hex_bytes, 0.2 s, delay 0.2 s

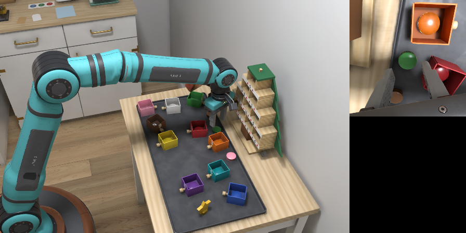R 156 985 1039, 0 100 0, -76 0 -65, 44. Camera 1050, -1 68 73, 100 1 0

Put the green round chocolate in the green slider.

7FD7F4802800800800990
